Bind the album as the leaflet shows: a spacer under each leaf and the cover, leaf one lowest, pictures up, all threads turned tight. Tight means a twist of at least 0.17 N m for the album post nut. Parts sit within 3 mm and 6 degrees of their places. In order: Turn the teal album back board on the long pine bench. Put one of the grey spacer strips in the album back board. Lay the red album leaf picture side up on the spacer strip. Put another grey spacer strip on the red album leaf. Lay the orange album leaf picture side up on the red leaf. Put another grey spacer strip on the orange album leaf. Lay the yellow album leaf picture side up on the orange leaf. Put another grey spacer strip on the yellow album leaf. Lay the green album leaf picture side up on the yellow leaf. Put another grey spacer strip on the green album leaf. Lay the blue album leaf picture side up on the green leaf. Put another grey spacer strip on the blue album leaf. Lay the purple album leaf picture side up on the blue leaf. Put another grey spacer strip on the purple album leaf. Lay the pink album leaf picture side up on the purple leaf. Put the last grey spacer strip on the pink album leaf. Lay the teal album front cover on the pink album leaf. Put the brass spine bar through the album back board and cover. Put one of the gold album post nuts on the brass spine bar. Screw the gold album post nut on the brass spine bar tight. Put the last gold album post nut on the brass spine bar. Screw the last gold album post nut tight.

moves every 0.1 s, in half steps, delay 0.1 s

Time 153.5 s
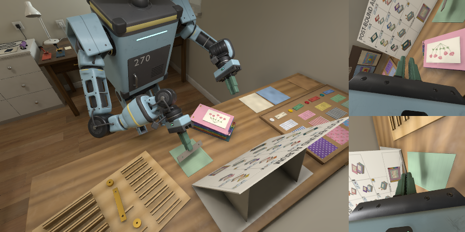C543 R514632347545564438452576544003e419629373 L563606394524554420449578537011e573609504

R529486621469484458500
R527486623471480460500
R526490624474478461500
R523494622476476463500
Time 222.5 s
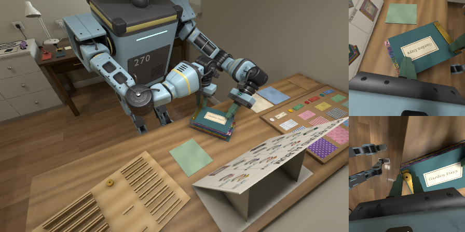C543 R531635409500600499590500457030e467591367 L559635387445572458454516587000e567611483

R500500500502382501500e501472489
R500498500500382500500
R500498500500382500500
R500502500500382502500
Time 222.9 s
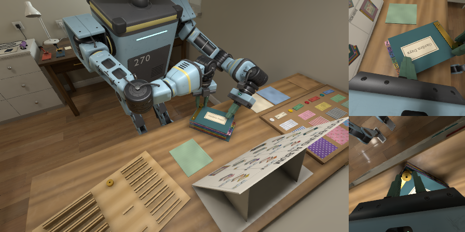C543 R531635409501600500589500545031e468586365 L559635387445572458454517587000e567611483

R500500498500382502500e502476493
R500500500502384500500
R500500500502384500500
R500500500500382502500e503480497
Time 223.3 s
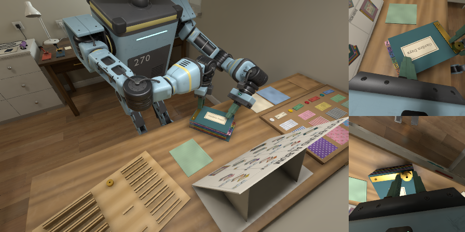C543 R531635409501600500521500598031e468582364 L559635387445572458454517587000e567611483

R502498500500382502500
R502500500500382500500
R500502498500382500500e501484496
R500500498500382500500
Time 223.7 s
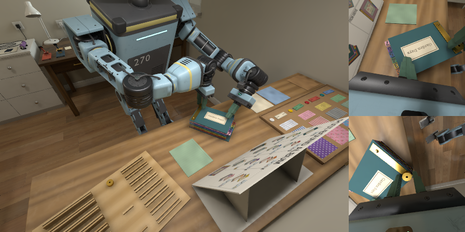C543 R531635409500600500436500577031e469577363 L559635387445572458454517587000e567611483

R500500500500384502500
R500498500500384502500e502484500 L499506502
R500498500502382500500
R500500500502384500500
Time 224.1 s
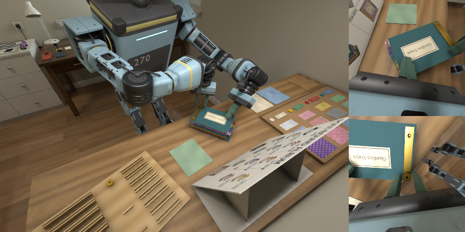C543 R531635409500600500400500499031e469574363 L559635387445572458454517587000e567611483

R500502500500388500500e504488499
R502500500500388500500
R500500500500388500500
R500498500500388500500
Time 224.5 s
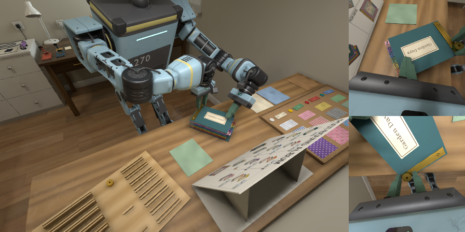C543 R531635409500600500436500423031e469572363 L559635387445572458454517587000e567611483

R500500500500388502500e502486501
R500500500500388502500
R500500500500390500500
R500502500502418500500 L500508500
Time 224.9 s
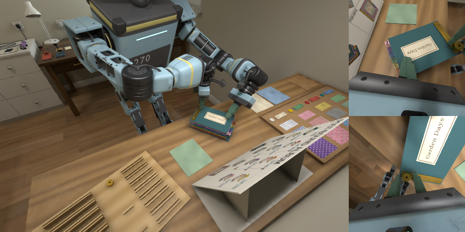C543 R531635409500600499516499401031e470570363 L559635387445572458454517587000e567611483

R502500500500464500469
R500500500500522500500
R501500498500574500500e500498500
R501500498500604500500
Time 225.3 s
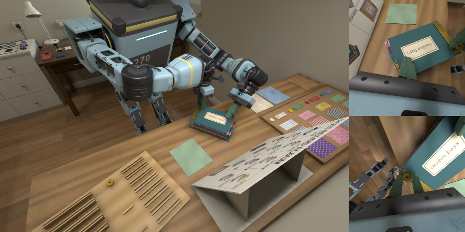C543 R531635409500600500526500403024e470570363 L559635387445572458454516587000e567611483

R501500498500612500500
R501500498500612500500
R502500500498612500500e500506500
R502500500498614499500
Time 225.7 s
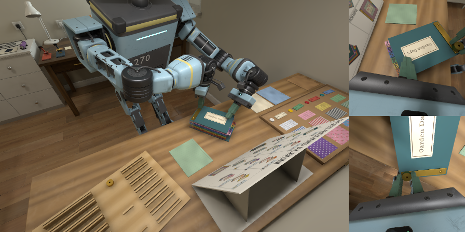C543 R531635409500600500445500416024e469572363 L559635387445572458454516587000e567611483

R502500500498616499500
R502500500500604500500 L498506500
R502500500500574500500e498502500
R502500500500550500500
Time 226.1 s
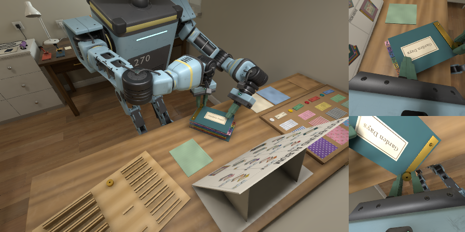C543 R531635409500600500402500480024e469574363 L559635387445572458454516587000e567611483

R502500500500542500500
R502500500500540500500
R502500500500538500500 L500508500
R502500500500538500500
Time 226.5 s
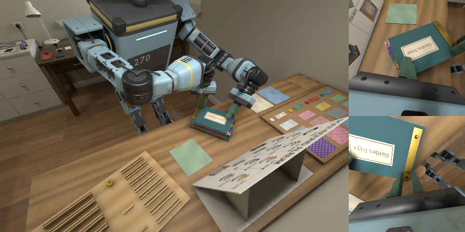C543 R531635409500600500401500512024e469575363 L559635387445572458454516587000e567611483

R502500500500540500500
R500500500500486500500
hold
hold
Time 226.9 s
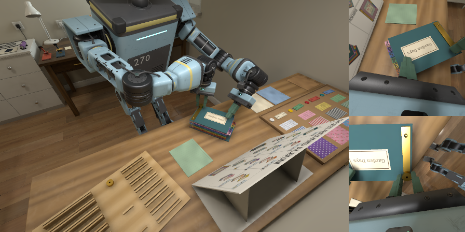C543 R531635409500600500402500518024e469576363 L559635387445572458454516587000e567611483

hold
R500500500500498500500
R500500500500524500500
R500500500500568500500
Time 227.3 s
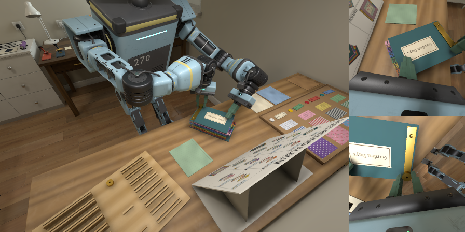C543 R531635409500600500403500523024e469576363 L559635387445572458454516587000e567611483

R500500500500600500500e498508500
R502500500500610500500 L500506502
R502500500500586500500
R500500500498542500500
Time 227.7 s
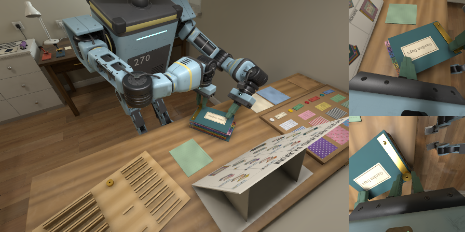C543 R531635409500600500442499581024e468579364 L559635387445572458454516587000e567611483

hold
hold
hold
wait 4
R500500500500542500500
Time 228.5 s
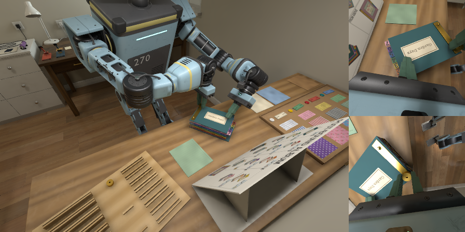C543 R531635409499600500446500584023e469579364 L559635387445572458454516587000e567611483

R500500502500584498500
R500500500500598498500e498510500
R500500500500600500500
R500500500500600500500
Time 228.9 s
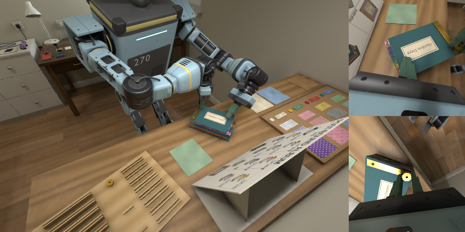C543 R531635409500600500511500599022e468581364 L559635387445572458454516587000e567611483

R500500500500592500500
R500500500500558500500
R500500500500522500500
hold
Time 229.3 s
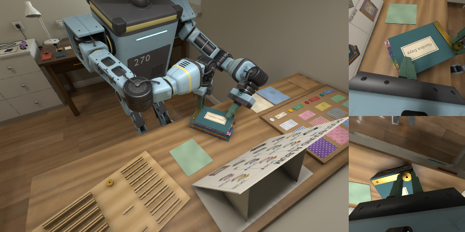C543 R531635409500600500553500585022e468584365 L559635387445572458454516587000e567611483

hold
R500500500500542500500 L500508500
R500500500500584500500e499508502
R500500500498598500500
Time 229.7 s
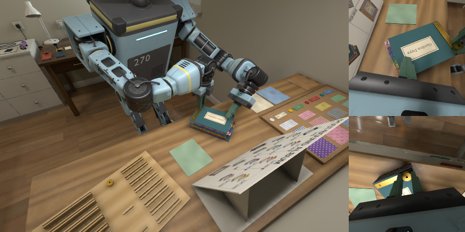C543 R531635409500600500576500564022e467585365 L559635387445572458454516587000e567611483

R500500500498600500500 L500506500
R500500502500600500500
R500500500500594500500
R500500500500558500500
